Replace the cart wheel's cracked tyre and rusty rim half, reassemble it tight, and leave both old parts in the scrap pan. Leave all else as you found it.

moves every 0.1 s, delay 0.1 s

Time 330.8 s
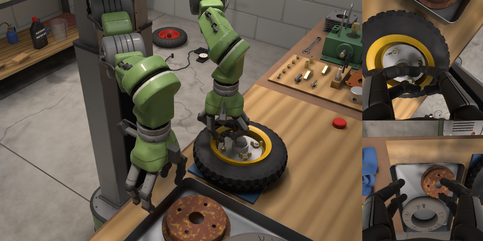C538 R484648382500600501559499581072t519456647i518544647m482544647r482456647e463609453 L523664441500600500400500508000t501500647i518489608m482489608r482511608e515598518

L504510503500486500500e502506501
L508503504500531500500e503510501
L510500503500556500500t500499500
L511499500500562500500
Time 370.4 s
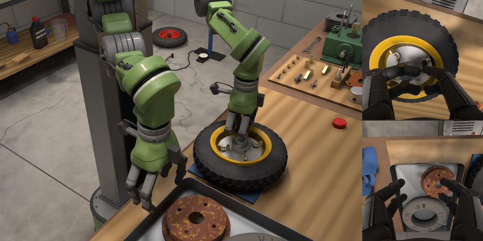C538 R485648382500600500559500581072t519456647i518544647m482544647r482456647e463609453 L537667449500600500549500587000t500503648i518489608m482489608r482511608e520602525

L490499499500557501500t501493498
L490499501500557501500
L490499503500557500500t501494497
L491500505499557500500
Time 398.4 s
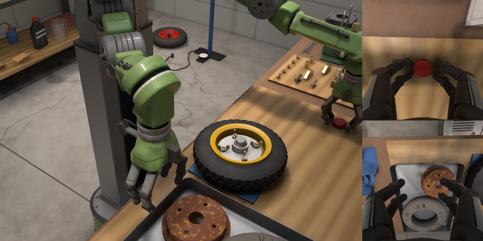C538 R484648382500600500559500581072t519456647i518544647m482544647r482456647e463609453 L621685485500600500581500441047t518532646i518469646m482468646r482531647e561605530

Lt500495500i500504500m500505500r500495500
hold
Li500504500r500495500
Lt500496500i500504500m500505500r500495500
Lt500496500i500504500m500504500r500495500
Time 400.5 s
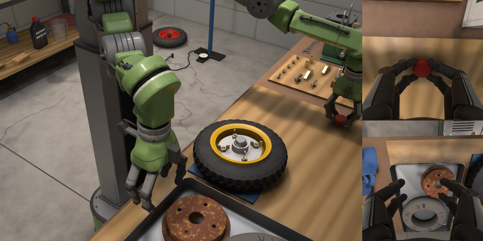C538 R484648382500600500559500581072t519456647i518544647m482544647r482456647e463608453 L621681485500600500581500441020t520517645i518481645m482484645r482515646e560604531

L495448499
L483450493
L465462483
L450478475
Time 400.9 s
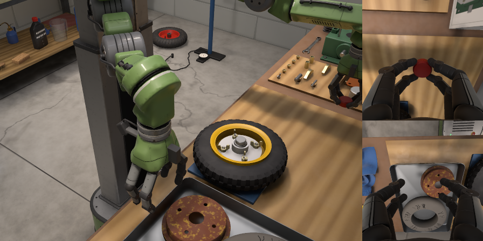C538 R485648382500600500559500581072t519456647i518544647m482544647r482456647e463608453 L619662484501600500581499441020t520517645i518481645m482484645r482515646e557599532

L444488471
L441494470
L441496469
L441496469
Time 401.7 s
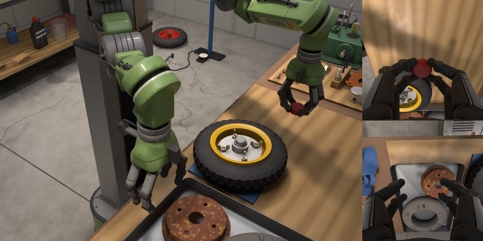C538 R484648382500600500559500581072t519456647i518544647m482544647r482456647e463608453 L574654460501600500581500441020t520517645i518481645m482484645r482515646e534598527

L442495470
L444496472
L448496474
L457500479
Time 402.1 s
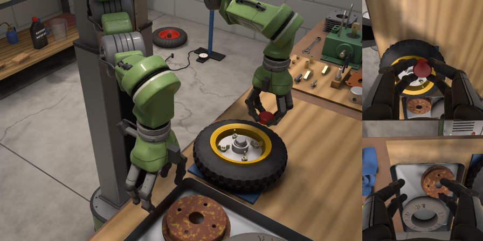C538 R484648382500600500559500581072t519456647i518544647m482544647r482456647e463608453 L550652448500600500581500441020t520517645i518481645m482484645r482515646e526595521

L469506485
L482513492
L493516497
L499514501t498481491i501530486m501527487r501471485
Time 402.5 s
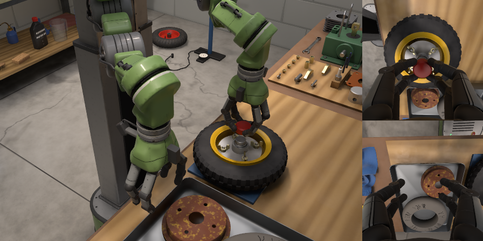C538 R484648382500600500559500581072t519456647i518544647m482544647r482456647e463609453 L536655441500600500581500441020t520517645i518481645m482484645r482515646e521595516

Li501530486m501527487r501471485
Li501530486m501527487r501471485
L499499501i501529486m501527487r501471485
Li501529486m501527487r501471485
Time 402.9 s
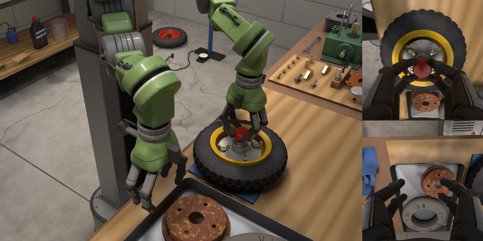C538 R485648382500600500559500581072t519456647i518544647m482544647r482456647e463608453 L536659440500600500581500441020t519517645i518481645m482483645r482515646e521596516

Li501529486m501527487r501471485
Li501529486m501527487r501471485
Li501529486m501527487r501471485
Li501529486m501527487r501471485
L500501502i501529486m501527487r501471485
L500503501i501529486m501527487r501471485
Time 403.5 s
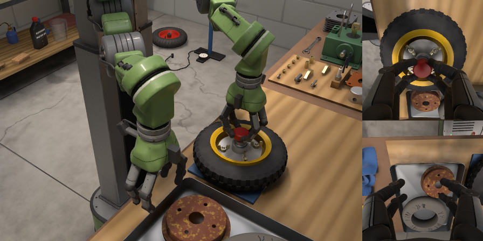C538 R484648382500600500559500581072t519456647i518544647m482544647r482456647e463608453 L536659440500600500581500441020t519517645i518481645m482483645r482515646e521597516

L500504501i502529486m502527487r501471485
L500504501i502529486m502527487r502471485
L500505501i502529486m502527487r502471485
L500506502i502529486m502527487r502471485
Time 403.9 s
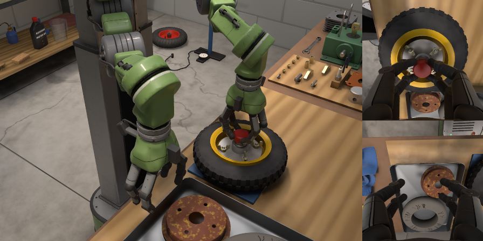C538 R484648382500600500559500581072t519456647i518544647m482544647r482456647e463608453 L536660440500600500581500441020t519517645i518481645m482483645r482515646e521597516

L500505502i502529486m502527487r502471485
L500505502i502529486m502527487r502471485
L500505501i502529486m502527487r502471485
L500505501i502529486m502527487r502471485
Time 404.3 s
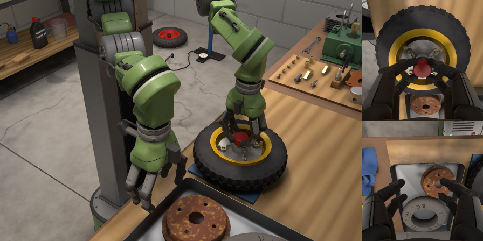C538 R484648382500600500559500581072t519456647i518544647m482544647r482456647e463608453 L536663440500600500581500441020t519517645i518481645m482483645r482515646e521598516

L500507502i502529487m502528487r502471485
L500509502i502529487m502528487r502471485
L500510502i502529486m502528486r502471485
L500512502i502529486m502528486r502472485
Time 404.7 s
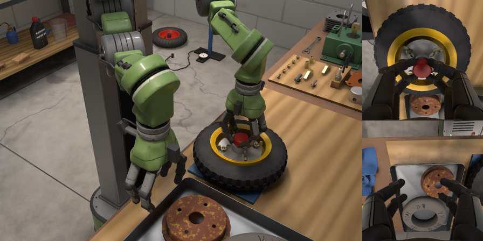C538 R484648383500600500559500581072t519456647i518544647m482544647r482456647e463608453 L536663440500600499581500441020t519517645i518481645m482483645r482515645e521599516

L500512502
L500512502
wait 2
L500505502
L500499502
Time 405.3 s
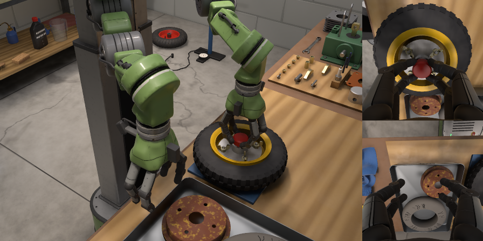C538 R484648383500600500559500581072t519456647i518544647m482544647r482456647e463609452 L536664440500600499581500441020t519516645i518480645m482483645r482514645e521599516

L500497502
L500497502
hold
hold
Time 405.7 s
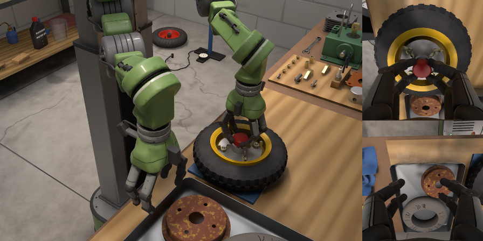C538 R484648382500600501559499581072t519456647i518544647m482544647r482456647e463609453 L536663440500600501581501441020t519517645i518481645m482483645r482515645e521598516

L500497502
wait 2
L500498502t500490497i500516495m500515495r500485494
L500499502t500501500i500501500m500501500r500499500
Li500499500m500499500r500501500
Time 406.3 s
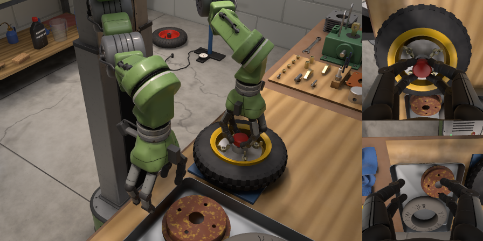C538 R484648382500600501559500581072t519456647i518544647m482544647r482456647e463608453 L536663440500600500581500441021t519517645i518480646m482482646r482515645e521599516

L500498502t500501499i500499499m500499499r500501499
L500489502t500501499i500499499m500499499r500501499
L500476503t500502500i500498500m500498500r500501500
L503462507t500509501i500491501m500491501r500511501
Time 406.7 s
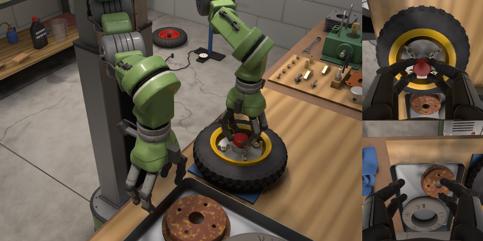C538 R484648382500600501559499581072t519456647i518544647m482544647r482456647e463608453 L536660440500600500581500441025t519519645i518478645m482480645r482518645e521598516

L507458515t499515501i500485501m500485501r500517501
L517468531t499519501i500481501m500481501r500521501
L526484547t500520500i500480500m500480500r500521500
Re500499499 L531494556t500520500i500480500m500480500r500520500e505515540
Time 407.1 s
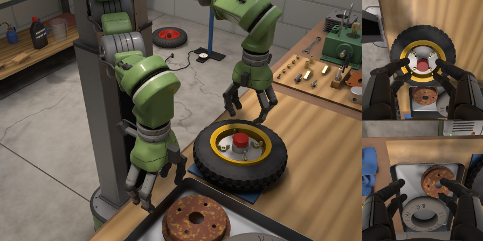C538 R484648382500600501559499581072t519456647i518544647m482544647r482456647e463608453 L541647448500600499581500441058t518536646i518463647m482465647r482535647e521593521

L532497557t500519500i500481500m500480500r500520500
L532499557t500512500i500488500
L533498557
L532499557
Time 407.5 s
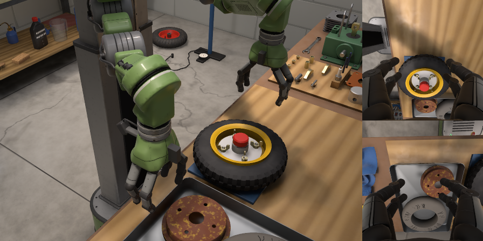C538 R485648382500600501559499581072t519456647i518544647m482544647r482456647e463608453 L554645471500600499581500441098t518557646i518443647m482443647r482556647e523598538

L532499557
L532499557
L532499556
L529499552
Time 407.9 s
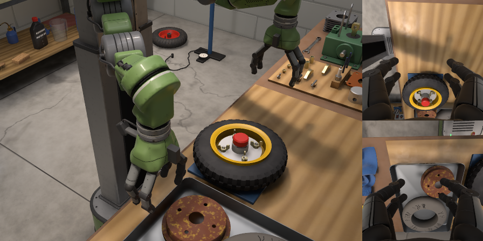C538 R484648382500600501559499581072t519456647i518544647m482544647r482456647e463608453 L567644493500600499581500441099t519558646i518442647m482442647r482558647e522602551

L526499546
L520499537
L514500526
L507500515
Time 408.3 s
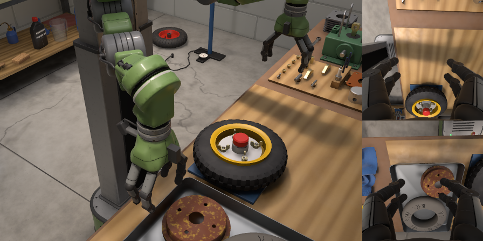C538 R484648382500600500559500581072t519456647i518544647m482544647r482456647e463608453 L577644509500600499581500441100t519558646i518442647m482442647r482558647e522604557

L502500506
hold
hold
hold
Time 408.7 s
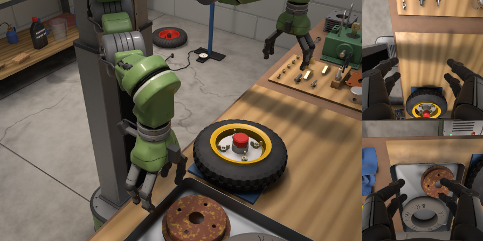C538 R484648382500600500559500581072t519456647i518544647m482544647r482456647e463608453 L579644512500600500581500441100t519558646i518442647m482442647r482558647e522605558

hold
hold
hold
hold
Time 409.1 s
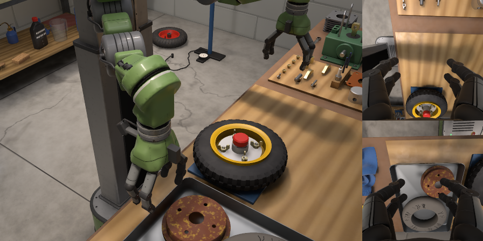C538 R484648382500600500559500581072t519456647i518544647m482544647r482456647e463608453 L579644512500600500581500441100t519558646i518442647m482442647r482558647e522605558

hold
hold
hold
hold
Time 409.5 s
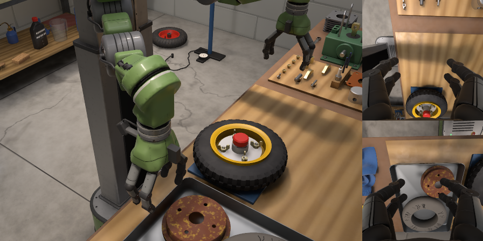C538 R484648382500600500559500581072t519456647i518544647m482544647r482456647e463608453 L579644512500600500581500441100t519558646i518442647m482442647r482558647e522605558

done
